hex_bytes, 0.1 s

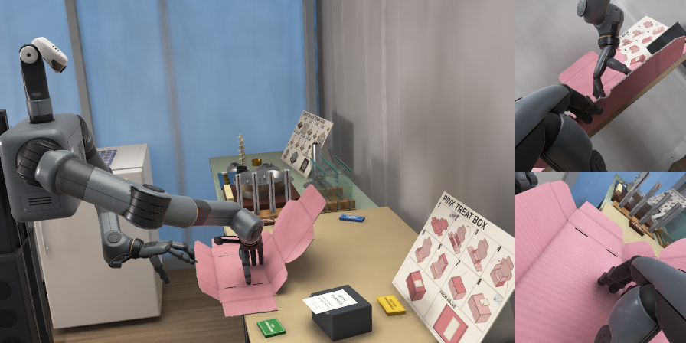R -72 766 1566, 2 100 3, 3 -3 100, 96, tips 18 -11 121, 29 104 124, 6 106 124, -18 105 121. L -299 777 1627, 62 79 -2, -79 62 4, 96, tips 17 12 122, 29 -103 125, 6 -102 125, -17 -102 122. Base. Camera 1562, -2 28 96, 100 6 0

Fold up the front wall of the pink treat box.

8008008008008008001E18008008008008008008008008008008008007C77147EA7227FD80500B8008008008008008008008008008067EB7FE800800800
